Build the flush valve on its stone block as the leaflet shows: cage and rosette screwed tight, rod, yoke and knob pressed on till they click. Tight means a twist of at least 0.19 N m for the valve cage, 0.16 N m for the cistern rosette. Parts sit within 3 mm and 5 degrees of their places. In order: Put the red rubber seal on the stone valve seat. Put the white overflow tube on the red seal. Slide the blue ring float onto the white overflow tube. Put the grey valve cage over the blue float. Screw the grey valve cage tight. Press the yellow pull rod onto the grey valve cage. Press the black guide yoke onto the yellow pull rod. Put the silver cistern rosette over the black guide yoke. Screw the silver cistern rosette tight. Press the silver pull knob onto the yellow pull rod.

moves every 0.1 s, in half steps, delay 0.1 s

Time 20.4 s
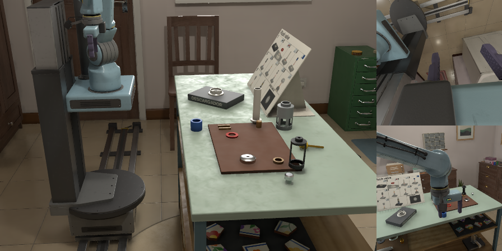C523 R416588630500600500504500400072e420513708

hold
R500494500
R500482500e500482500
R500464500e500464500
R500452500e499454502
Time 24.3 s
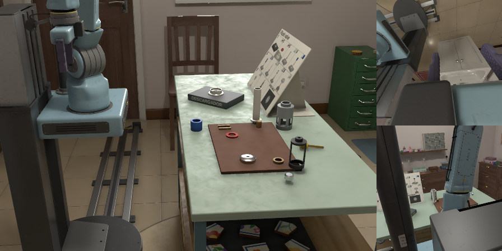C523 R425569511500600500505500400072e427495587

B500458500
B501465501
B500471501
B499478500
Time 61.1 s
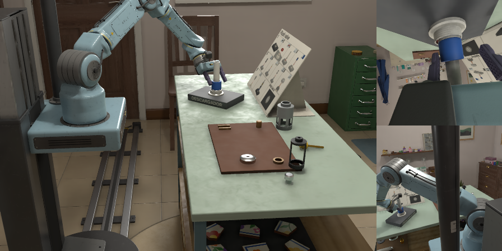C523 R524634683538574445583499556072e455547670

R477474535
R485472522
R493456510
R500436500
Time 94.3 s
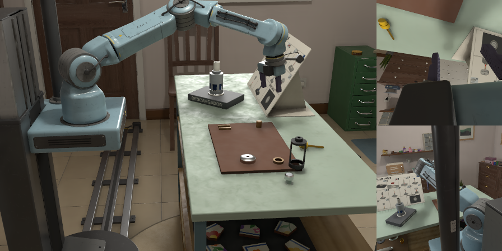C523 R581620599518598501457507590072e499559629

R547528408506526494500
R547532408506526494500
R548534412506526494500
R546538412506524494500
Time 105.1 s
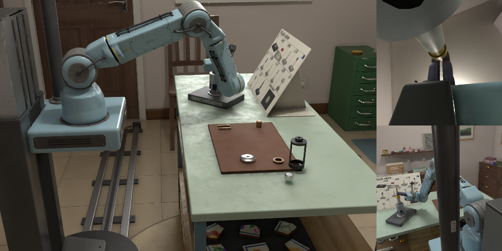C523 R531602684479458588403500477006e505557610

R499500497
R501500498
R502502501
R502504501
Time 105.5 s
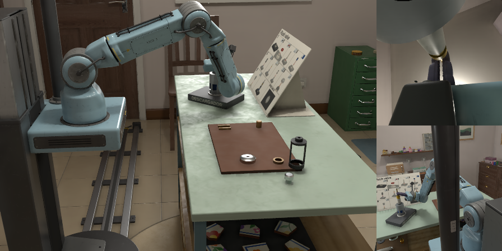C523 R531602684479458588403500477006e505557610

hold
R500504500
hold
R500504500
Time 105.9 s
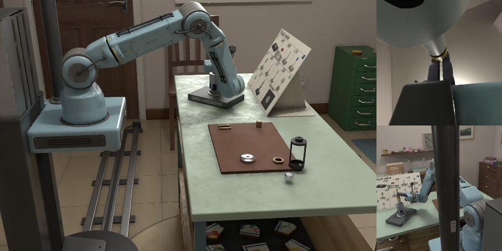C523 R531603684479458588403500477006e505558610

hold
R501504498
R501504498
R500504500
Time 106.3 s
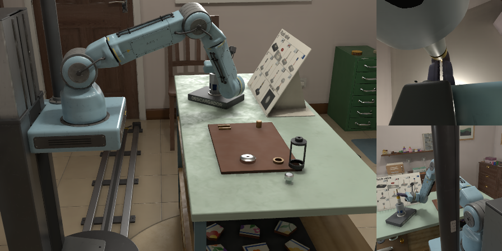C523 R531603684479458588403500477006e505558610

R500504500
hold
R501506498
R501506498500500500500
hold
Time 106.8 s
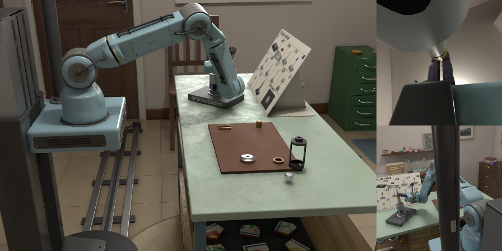C523 R531603684479457588403500477006e506559609

R500506500500500500500
hold
R501504498499500502500
R500500500500500500500
hold
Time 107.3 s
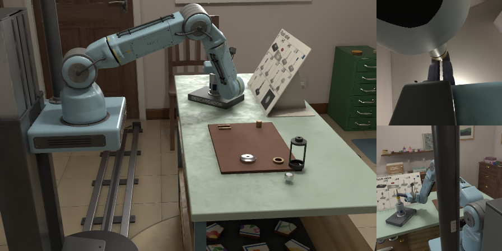C523 R531603684480456588403500477006e506559609

hold
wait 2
R500506500
R500510500
R500512500
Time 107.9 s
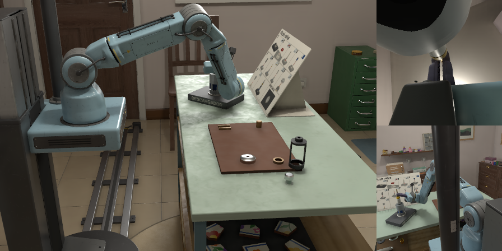C523 R531604684479456587403500477006e506560610

R501516498
R501516498
hold
hold
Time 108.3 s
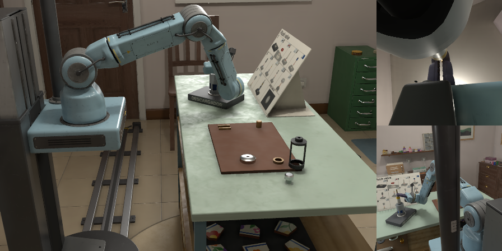C523 R531604685479456587403500477006e506560610

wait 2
R501510498
R501506498
R501502498
R501500498
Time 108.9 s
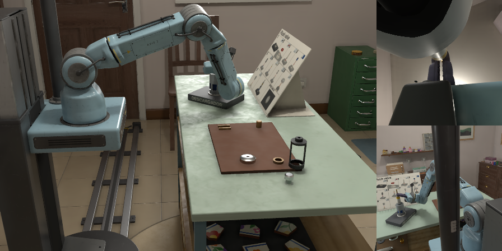C523 R531604684479456587403500477006e506560610

R501498498
hold
hold
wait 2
R500500500500500500514
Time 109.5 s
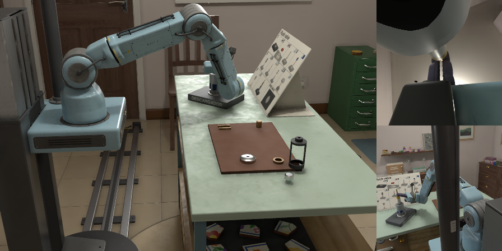C523 R531604684479456588403500477006e506559609

hold
hold
hold
hold
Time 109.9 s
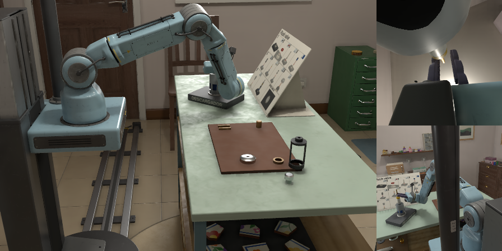C523 R531603684479456588403500477020e506559609

hold
R505494491500500500540
R510488480500500500540
R513480466500500500540
R511476457500500500532
R509474463
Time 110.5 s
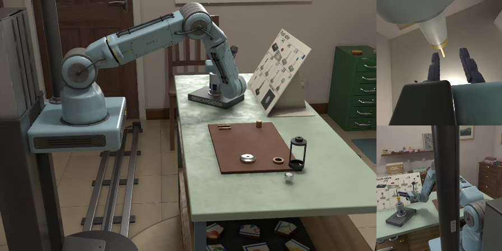C523 R533600679479457588403500477050e505556604

R506478473497502495500
R510488468490504484500
R516496448484508472500
R521504425477512459500
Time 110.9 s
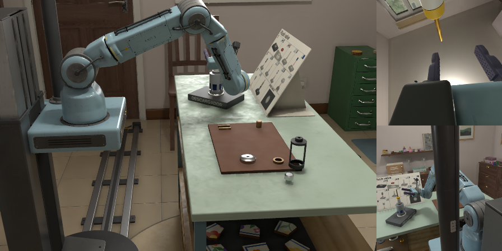C523 R535597671478462590402507479062e504550599

R527508408472512449500
R530512398469510444500
R529518400469506444500
R530518398470502442500
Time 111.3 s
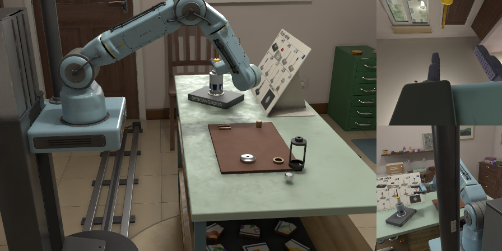C523 R541599651477491597410539482062e500542588

R530518396468498442500e484476464
R531520394468494442500e485480468
R530520396467490444500
R530522396469486446500
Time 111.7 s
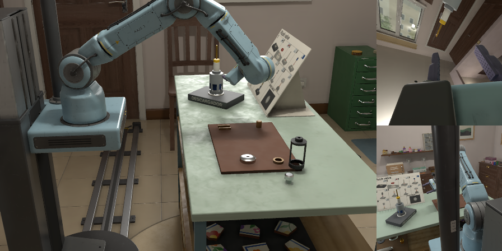C523 R547603629478523595434568468062e497538580

R531520394467482444500
R531520392469478446500
R531520394467476450500
R531522392467472452500
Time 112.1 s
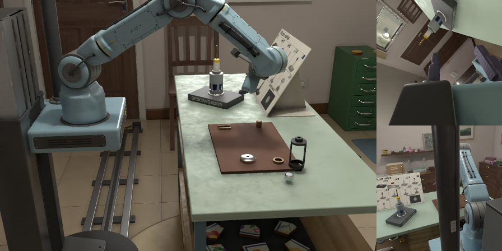C523 R554607605480553582471577443062e495537572

R531520392466468454500
R531522392466466456500
R531522392464464460500
R531522394463462463500
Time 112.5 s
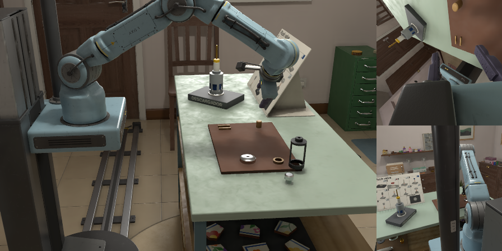C523 R561612579486581558517559421062e495540566

R531522394465458466500
R531524392463456470500
R531526392462456474500
R530528396462456475500
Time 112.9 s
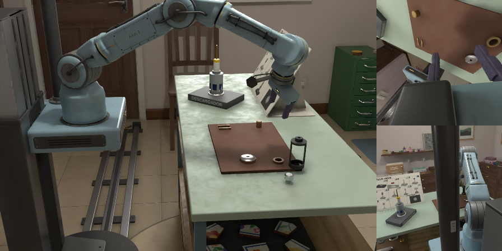C523 R567616558492594533549533420062e497545563

R529530400462456480500
R526530416469462486500
R520532437476472490500
R512528462485482495500
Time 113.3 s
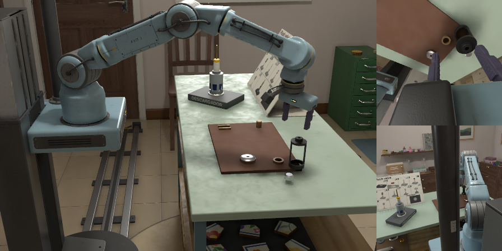C523 R573622538498600507575506434062e499551560

R505524485492492498500
R503516497
hold
hold
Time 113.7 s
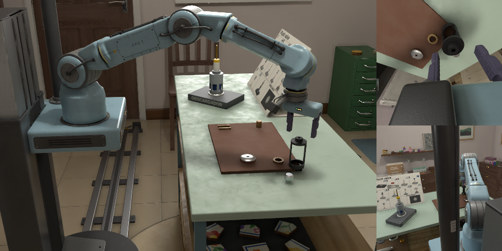C523 R574626534500600502579501438062e500553559

hold
hold
R499514497
R495530494498500499500
R497540495e506512506
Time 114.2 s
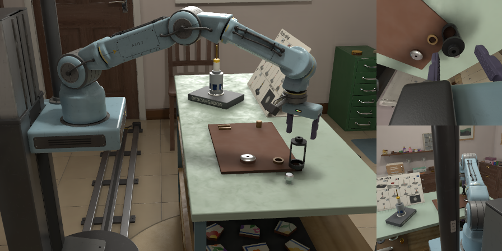C523 R574629533500600501578501438062e500554559

R501538498e509518505
R503530499
R503518497
R503508499
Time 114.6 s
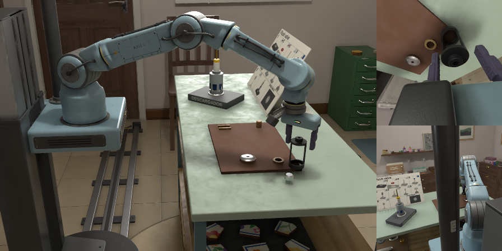C523 R574635533500600501578500438062e502558559

hold
hold
hold
R500500500500500500473
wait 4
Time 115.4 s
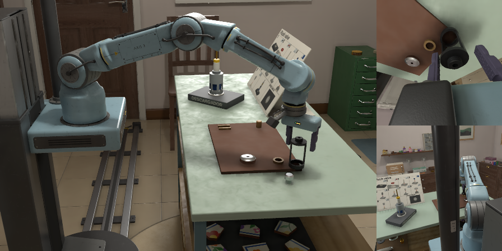C523 R574636533500600501578500438062e502558559

hold
hold
hold
hold
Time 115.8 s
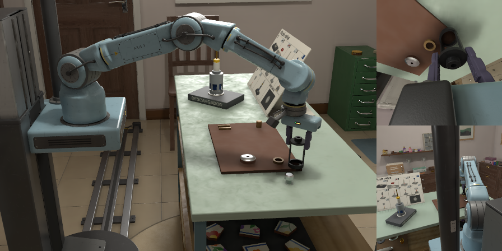C523 R574636533500600501578500438044e502558559

hold
R500478500
R499454502
R494432519500496500500
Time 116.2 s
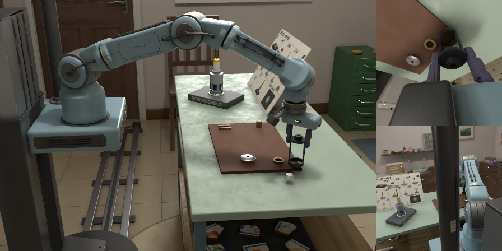C523 R574631533500600501579500438044e501555560

R488422540499492502500
R480420565500488500500
R473430580500484500500
R470440589500482500500
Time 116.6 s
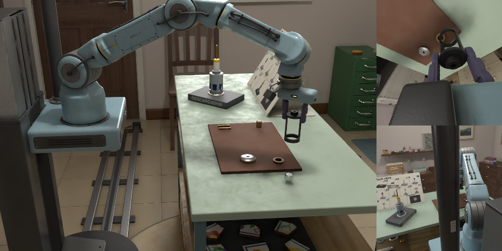C523 R570615545500600501583500445044e495540567

R470448596499482502500
R467454599501482503500
R468460597502482501500
R467462599500482500500
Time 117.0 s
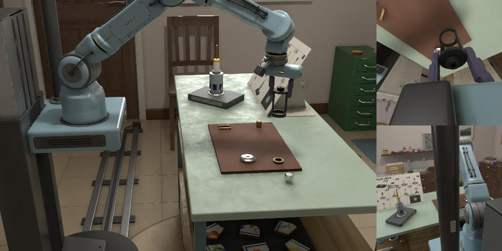C523 R563605566500600501590501457044e488526577

R466462603500482500500
R466466603500482500500
R467470601500482500500
R465470604500480500500
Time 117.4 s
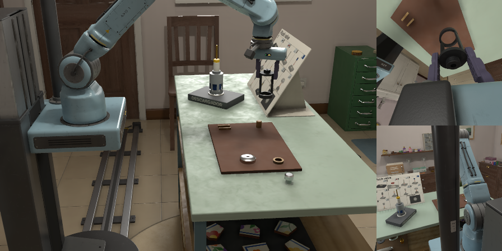C523 R556598588500600501595500469044e480517587

R468470603500480500500
R468472603502480501500
R466472603502482501500
R466472603500482500500
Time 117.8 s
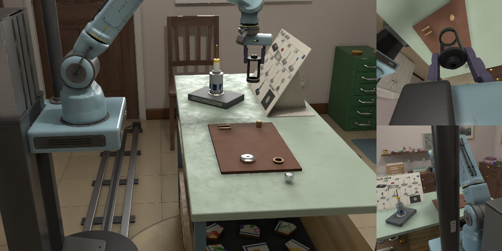C523 R549591610500600501599500483044e474512596

R466472603500482500500
R466474603500480500500
R466474603500480500500
R465472604500480500500
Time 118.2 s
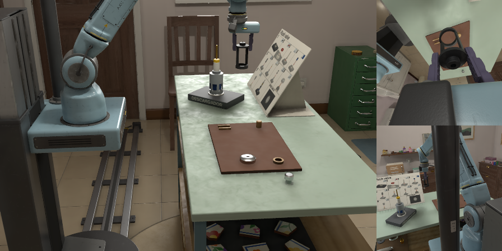C523 R541586633500600501600500498044e469510604

R466472603500482500500
R465472604502482501500
R466476603500482500500
R467476601500480500500
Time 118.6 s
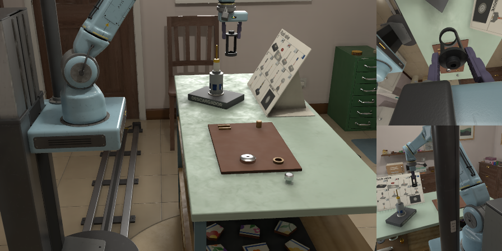C523 R534580655500600501599500512044e467510613

R467476601500480500500
R469480593500484500500
R474486582502486501500
R480490563502488501500
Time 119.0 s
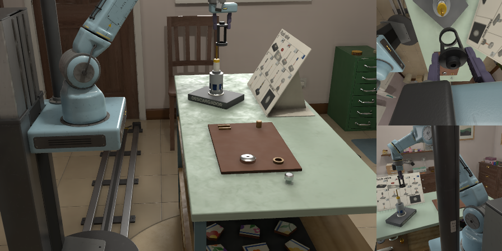C523 R527575675500600501597500525044e467513622

R486498544500492500500
R492512525500496500500
R497528510
R500546500
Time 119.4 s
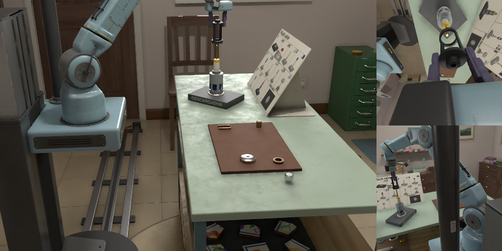C523 R525578682499600501596500529044e467515625

R500556500
R500548500
R501532498
R499514497
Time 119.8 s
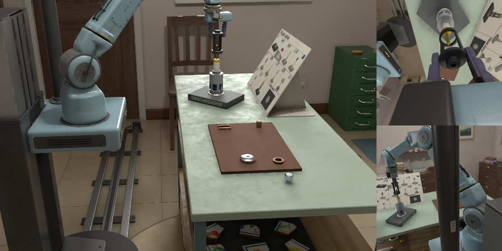C523 R525588682499600501596500528044e469516626

hold
R500500500
hold
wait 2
R497508501
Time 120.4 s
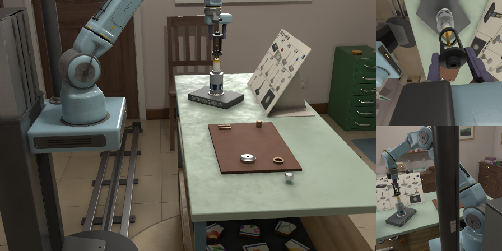C523 R525588682500600501596500528044e469516626

R497518501
R498530499
R500534500
R500528500
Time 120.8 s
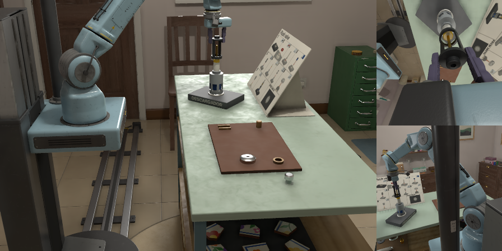C523 R525594682499600501596500528044e470517626

R500518500
hold
hold
hold
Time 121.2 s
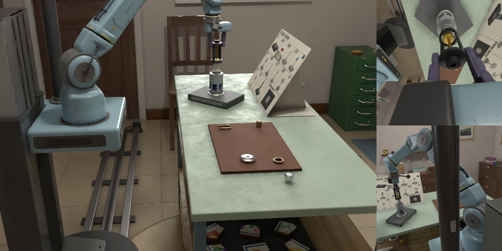C523 R525596682500600501596500528044e471518627

R500502500
R500504500498498499500
R500506500
R500508500e496500507
R500510500
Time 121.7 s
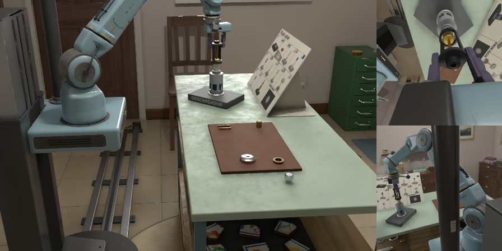C523 R525598681500600500596500529044e471518627

R499510502
R500512500
R500512500
R500512500
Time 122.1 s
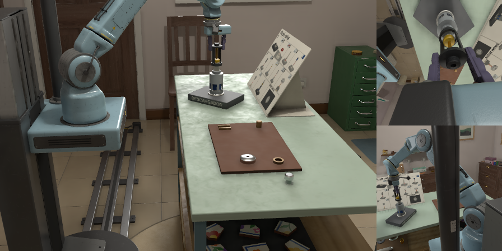C523 R525600682500600500596500529044e471519628

R500510500
R500510500
R500510500
R500512500
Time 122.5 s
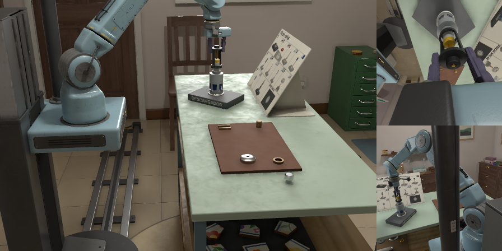C523 R525602682500600500596500529044e472520628

R500512500
R500512500
R500510500
R500510500
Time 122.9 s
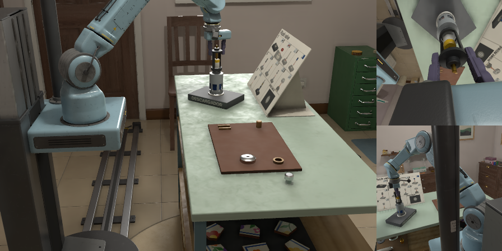C523 R525605682500600500596500529044e473520629

R500510500
R500512500
R500512500
R500512500
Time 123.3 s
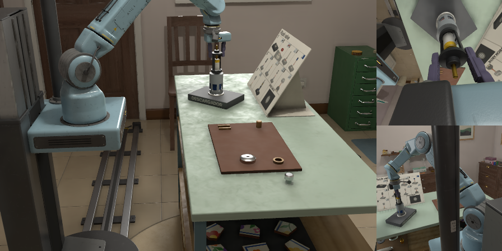C523 R525607682500600500596500529044e473521629

R500510500
R500500500
hold
hold
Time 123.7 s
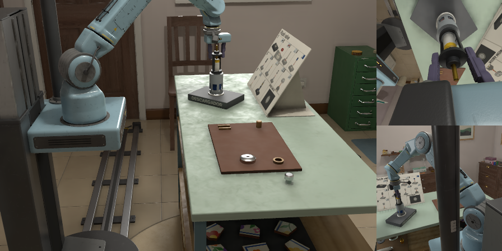C523 R525608682500600500596500529044e473521629

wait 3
R500504500
R500508500
R500510500
R500514500
R500518500
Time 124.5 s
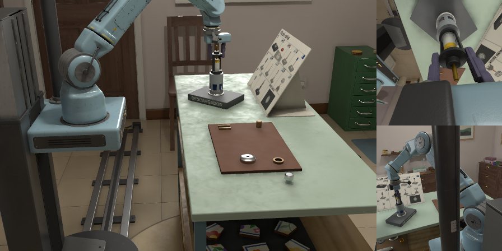C523 R525608682501600501596499529044e473521629

R500520500
hold
hold
hold
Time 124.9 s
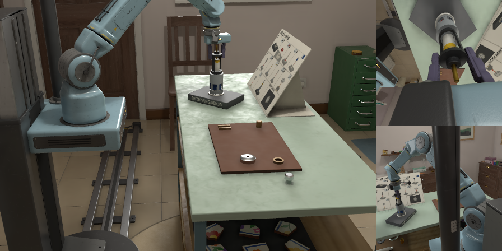C523 R525608682501600501596498529044e473521629

hold
hold
R498512499
R498506499
R498502499
R498498499
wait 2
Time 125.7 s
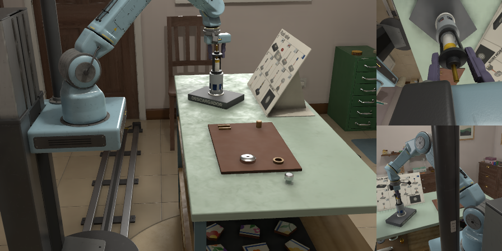C523 R525608682501600501596499529044e473521629

hold
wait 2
R500498500499500502515
hold
R500498500
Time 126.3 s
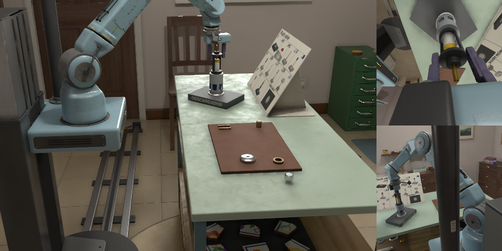C523 R525608682500600501596500529057e473521629

R500500500
hold
hold
R498488499
R496472499
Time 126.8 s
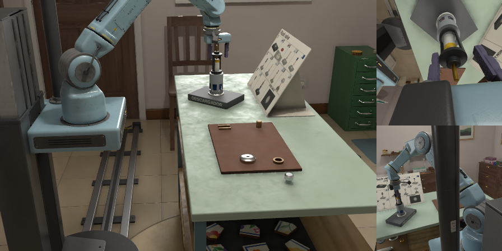C523 R525607682500600500596500529060e473521629

R496450499500500500503
R498438499
R500438500
R499454497500502500500
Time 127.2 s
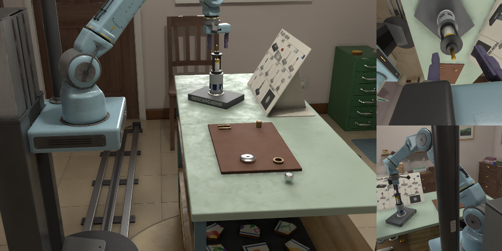C523 R524594681500600501596500529060e470517627

R502472486500504500500
R504488468500506500500
R506502439500512500500
R510510415500518500500
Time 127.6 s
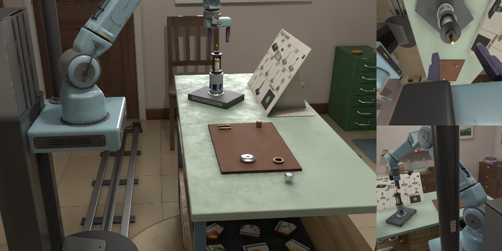C523 R525592675500600501597500524063e468514623

R512516401500520500500
R513520397499520502500
R512524395499522502500
R512524395500522500500
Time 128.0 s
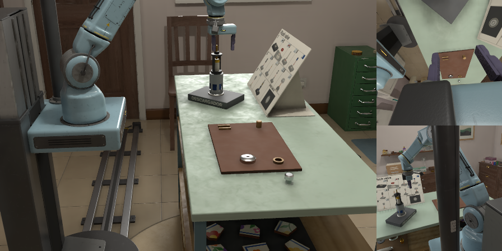C523 R528596652500600501600500509063e466509612

R511524397500522500500
R512526395498520499500
R511528397498520499500
R512526395500522500500
